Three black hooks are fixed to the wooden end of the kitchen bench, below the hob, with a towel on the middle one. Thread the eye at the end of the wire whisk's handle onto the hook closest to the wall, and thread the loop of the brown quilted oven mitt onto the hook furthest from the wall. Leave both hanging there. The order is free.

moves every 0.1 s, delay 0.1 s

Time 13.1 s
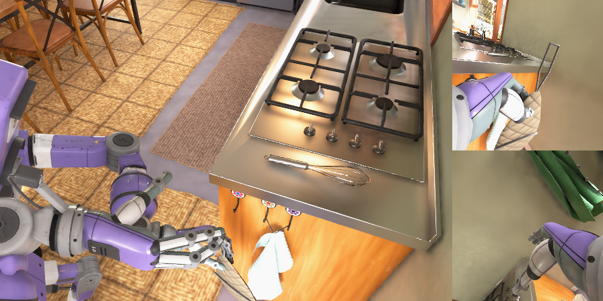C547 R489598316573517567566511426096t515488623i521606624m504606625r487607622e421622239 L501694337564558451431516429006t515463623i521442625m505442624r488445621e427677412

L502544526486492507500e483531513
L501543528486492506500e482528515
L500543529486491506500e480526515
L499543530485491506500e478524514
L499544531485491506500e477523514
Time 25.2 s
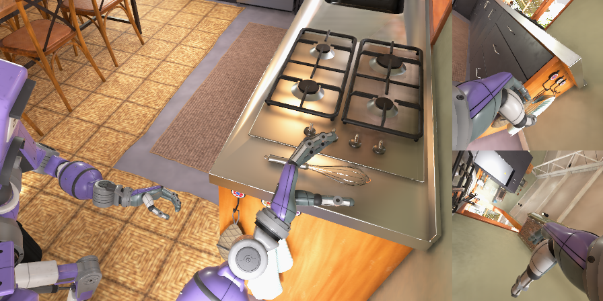C547 R554620351598487518478446581096t515488623i521606624m504606625r487607622e463669272 L458727395575522438438493422035t515478624i521428625m504428626r488428622e341716440

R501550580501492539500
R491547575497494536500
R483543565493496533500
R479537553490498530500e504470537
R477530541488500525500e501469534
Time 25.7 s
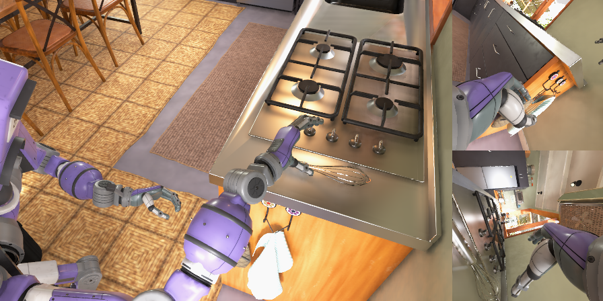C547 R551648391582552526510444582096t515488623i521606624m504606625r487607622e471659297 L458727395575522438438493422035t515478624i521428625m504428626r488428622e341716440

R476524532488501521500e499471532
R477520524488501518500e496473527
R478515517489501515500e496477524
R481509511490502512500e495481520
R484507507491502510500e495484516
